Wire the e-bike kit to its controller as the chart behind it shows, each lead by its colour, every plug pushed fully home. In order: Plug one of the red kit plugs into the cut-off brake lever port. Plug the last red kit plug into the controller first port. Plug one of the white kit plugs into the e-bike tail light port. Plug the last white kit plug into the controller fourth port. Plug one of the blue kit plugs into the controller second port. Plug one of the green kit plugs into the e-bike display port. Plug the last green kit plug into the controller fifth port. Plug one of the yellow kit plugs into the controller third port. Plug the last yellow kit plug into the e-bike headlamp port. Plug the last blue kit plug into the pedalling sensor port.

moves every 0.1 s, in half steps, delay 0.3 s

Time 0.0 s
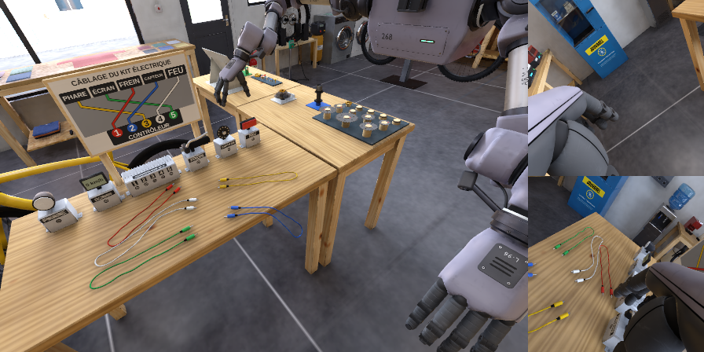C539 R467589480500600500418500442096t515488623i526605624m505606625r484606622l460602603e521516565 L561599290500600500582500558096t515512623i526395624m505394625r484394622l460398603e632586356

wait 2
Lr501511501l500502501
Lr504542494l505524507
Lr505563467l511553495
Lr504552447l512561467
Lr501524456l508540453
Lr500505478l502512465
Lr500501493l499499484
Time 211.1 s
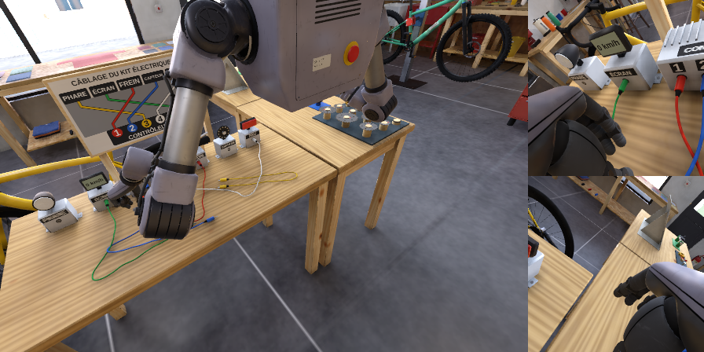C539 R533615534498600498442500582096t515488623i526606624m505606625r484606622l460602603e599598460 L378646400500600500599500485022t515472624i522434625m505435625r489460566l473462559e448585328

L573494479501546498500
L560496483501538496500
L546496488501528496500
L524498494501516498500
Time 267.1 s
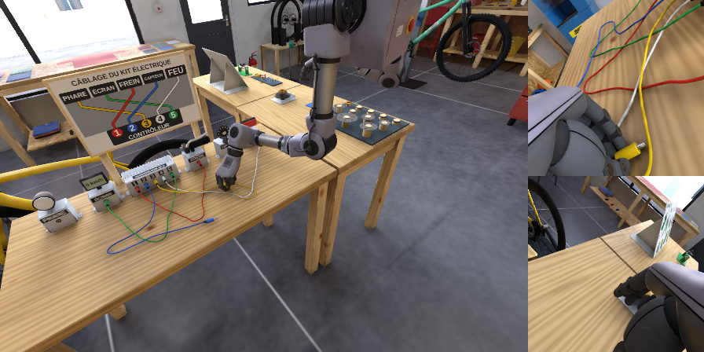C539 R558615592499600498423500564096t515488623i526606624m505606625r484606622l460602603e641598537 L452665440500600503559498581007t515462623i522440624m505441624r489460559l473462554e538607418

hold
hold
L500500500500504500500t500494498i500503499m500503499r500499500
L500496500499506502500t500498500i500501500m500501500r500500501
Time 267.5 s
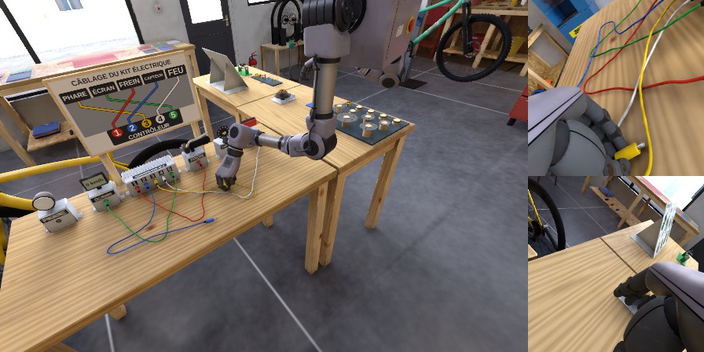C539 R558615592499600498423500564096t515488623i526606624m505606625r484606622l460602603e641598537 L452665440500600503559498581007t515462623i522440624m505441624r488459557l472461552e538607418

Lt500501500i500499500m500499500l500500501
L499498502500502500500
Lt500501500i500499500m500499500
L497498501i500499500m500499500
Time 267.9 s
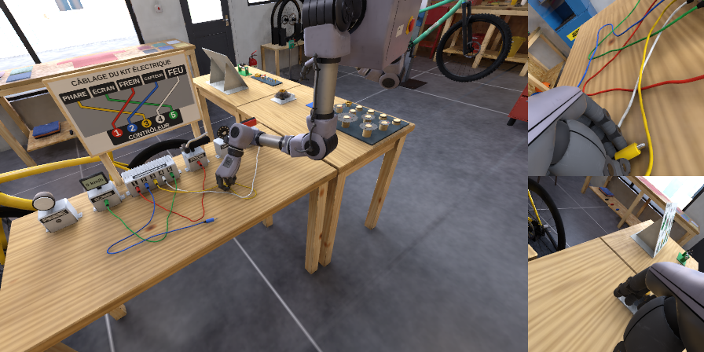C539 R558615592499600498423500564096t515488623i526606624m505606625r484606622l460602603e641598537 L452664440499600502561499579008t515463624i522439625m505440625r488458556l472461551e538606418

Lt500501500i500498500m500499500
L500500500t500502500i500499500m500499500r500501501
L501504498t500504500m500498500r500501504l500501504
L503508499t500504501i500500501r500501505
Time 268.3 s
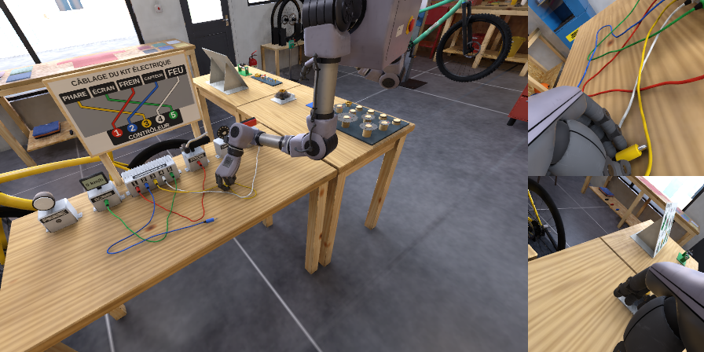C539 R558615592499600498423500564096t515488623i526606624m505606625r484606622l460602603e641598537 L451664440499600503562498579011t515464624i522438625m505439625r488458557l472461552e538606418

Lt500504501i500499501r500501506l500501505
Lm500499501l500501503
L502504501r500500503
Lt500503500
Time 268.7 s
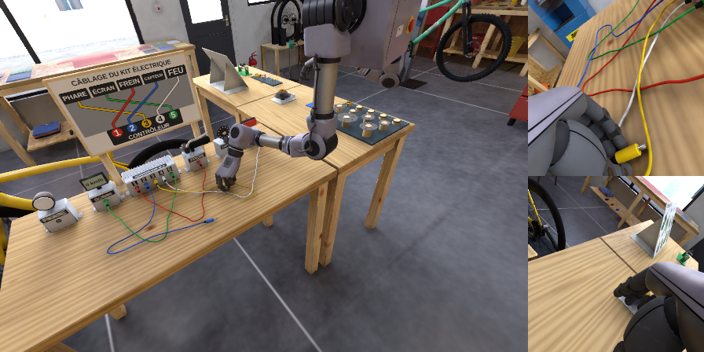C539 R558615592499600498423500564096t515488623i526606624m505606625r484606622l460602603e641598537 L452665440499600502561499579015t515467624i522438625m505437624r489459561l473462555e538606418

Lt500499500i500501500m500501500r500500502l500500502
Lt500496500i500504500m500504500
Lt500496500
Lt500495500i500505500m500504500
Lt500495500i500505500m500504500
Lt500495500i500505500m500504500
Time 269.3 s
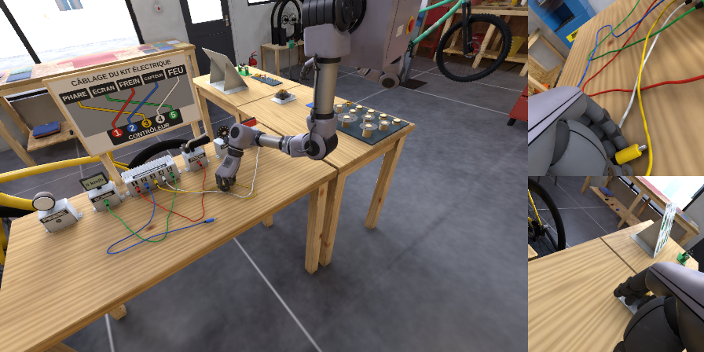C539 R558615592499600498423500564096t515488623i526606624m505606625r484606622l460602603e641598537 L451665440499600502562499579015t515469624i522438625m505438625r489460566l473462559e539606418

Lt500499500i500501500m500502500
Lt501494498i500502499m500501499
Lt501489496i500504498m500502498r500500498l500500498
Lt502486496i500506498m500504498r500500497
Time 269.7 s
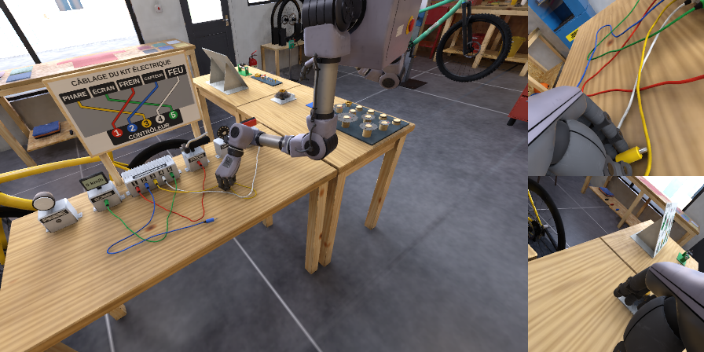C539 R558615592499600498423500564096t515488623i526606624m505606625r484606622l460602603e641598537 L451665440499600503562498579009t514466625i521443626m505442625r489460566l473462560e539606418

Ll500500497
Lm500505498r500500497
Lr500500497l500500498
Lt502487496i499507498m500505498l500500498
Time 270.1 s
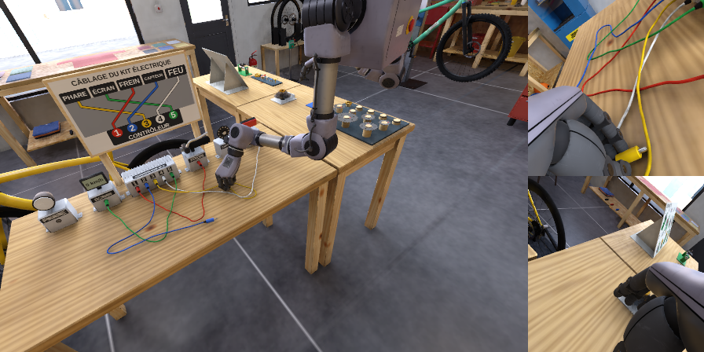C539 R558615592499600498423500564096t515488623i526606624m505606625r484606622l460602603e641598537 L451665440499600503562498579007t515465624i521443625m505442625r489460564l473462558e538606418

Lr500500497l500500498
hold
Lm500505498r500499497l500499498
hold
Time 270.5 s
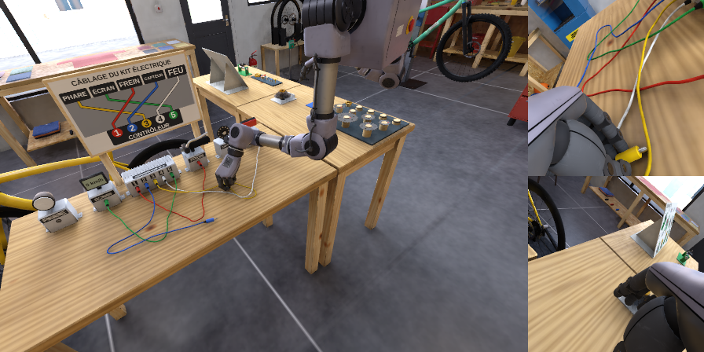C539 R558615592499600498423500564096t515488623i526606624m505606625r484606622l460602603e641598537 L451665440499600503562499579007t515465625i521443626m505443625r489460561l473462555e539606418

hold
Lr500499499l500499498
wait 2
L495480496r500499499l500499499
L481454488
L453446471500502500500
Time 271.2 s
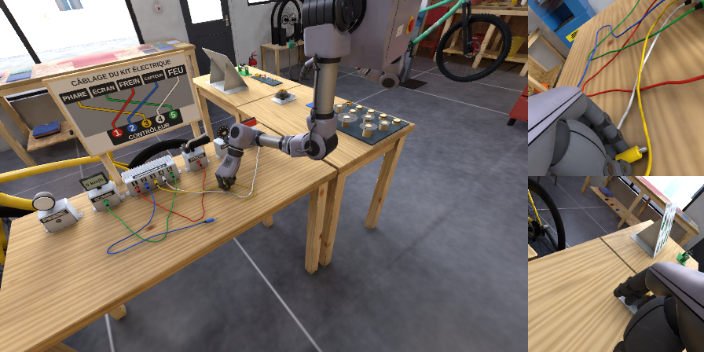C539 R558615592499600498423500564096t515488623i526606624m505606625r484606622l460602603e641598537 L451665440499600503562499579007t515465625i521443626m505443625r488458557l472461552e539606418

L429452456
L416460446498502499500
L418468447497504501500
L432476454
